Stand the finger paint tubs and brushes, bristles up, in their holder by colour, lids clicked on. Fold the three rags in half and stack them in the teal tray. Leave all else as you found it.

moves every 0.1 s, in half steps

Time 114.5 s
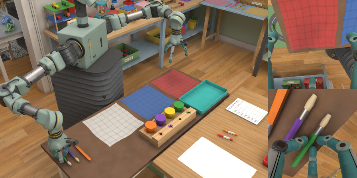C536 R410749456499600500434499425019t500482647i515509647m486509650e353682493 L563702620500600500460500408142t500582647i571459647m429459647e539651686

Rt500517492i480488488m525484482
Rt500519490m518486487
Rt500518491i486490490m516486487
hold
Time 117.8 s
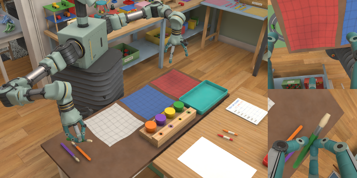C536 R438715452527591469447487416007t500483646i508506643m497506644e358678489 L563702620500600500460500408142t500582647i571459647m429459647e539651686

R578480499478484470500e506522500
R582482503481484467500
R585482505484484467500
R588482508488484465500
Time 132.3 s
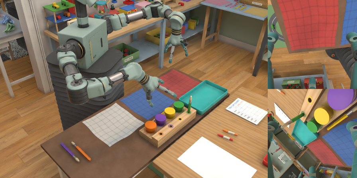C536 R535709525563576519436536568142t500419646i571541646m429541646e439667478 L563702620500600500460500408142t500582647i571459647m429459647e539651686

R494504519511528530500
R494504519509528529500
R494506519509528529500e529470515
R494506519509528529500e531472516
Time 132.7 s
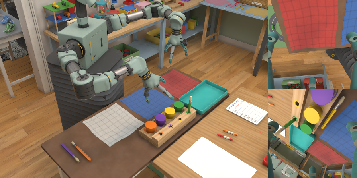C536 R534709528553583514442523578142t500419646i571541646m429541646e446663481 L563702620500600500460500408142t500582647i571459647m429459647e539651686

R494506519506530529500e532476518
R494506519506530529500e534482519
R496508520505530528500
R497508519506532527500
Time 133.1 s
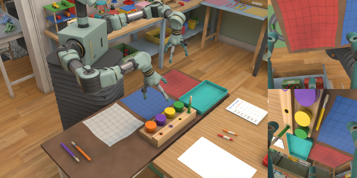C536 R532711531539592509456510589142t500419646i571541646m429541646e453659485 L563702620500600500460500408142t500582647i571459647m429459647e539651686

R496508520506532527500
R497508519506532527500
R497508519505532528500
R497508519505532528500
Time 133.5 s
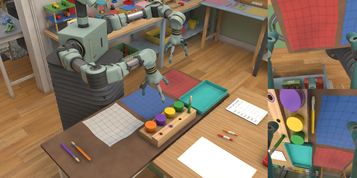C536 R530712534525597506474501596142t500419646i571541646m429541646e459656489 L563702620500600500460500408142t500582647i571459647m429459647e539651686

R497508519505532525500
R498508517505532525500
R498508517505532525500
R498510517505534525500
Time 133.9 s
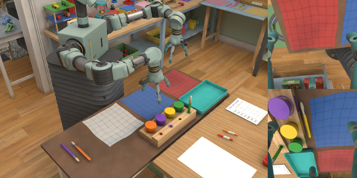C536 R529714537512599506493495600142t500419646i571541646m429541646e465655494 L563702620500600500460500408142t500582647i571459647m429459647e539651686

R500510518503534524500
R498510517503534524500
R500510516503532524500
R500512516503530524500
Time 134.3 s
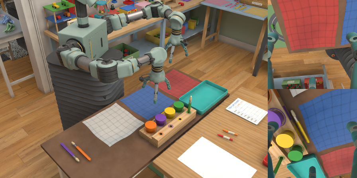C536 R528715539499600507514493599142t500419646i571541646m429541646e471655498 L563702620500600500460500408142t500582647i571459647m429459647e539651686

R499516513503526521500
R502528510501520514500
R500538506501512508500
R503542503
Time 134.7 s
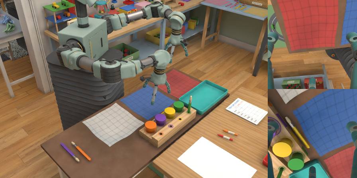C536 R528719541492599508525494597142t500419646i571541646m429541646e474657501 L563702620500600500460500408142t500582647i571459647m429459647e539651686

R502536501
hold
R502510501
hold
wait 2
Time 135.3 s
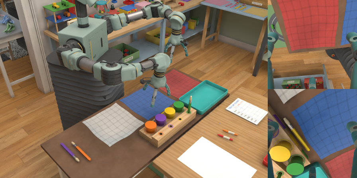C536 R528723541491599508525494597142t500419646i571541646m429541646e474660501 L563702620500600500460500408142t500582647i571459647m429459647e539651686

hold
hold
R504500501
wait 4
Rt500496499i503501499m497501499
Rt500488494i511506494m490506494
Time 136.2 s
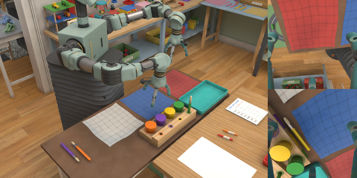C536 R528723541491599508525494597142t500416645i572542646m427542646e474660501 L563702620500600500460500408142t500582647i571459647m429459647e539651686

Rt500479487i519510488m482510488
Rt500478483i521512484m480512484
Rt500484487m484509487
Rm491505492
